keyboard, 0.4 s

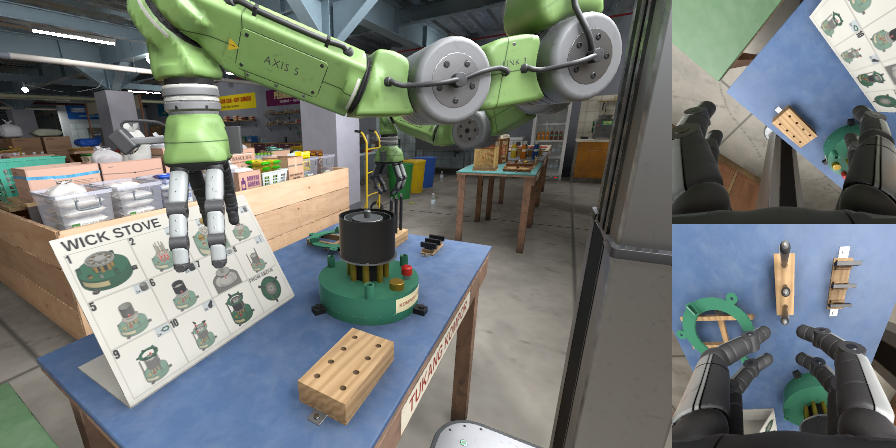R 175 212 1135, 0 100 0, 83 0 -55, 28, tips 18 -22 147, 18 22 147, -18 22 146, -18 -22 147. L -161 128 400, 0 100 0, -20 0 98, 126, tips 18 83 141, 18 -82 142, -18 -82 142, -18 83 142. Base. Camera 1186, -1 28 96, 100 4 0

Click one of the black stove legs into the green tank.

R> d3 f3 w4 x3 thumb 0 1 0 middle 0 -1 0
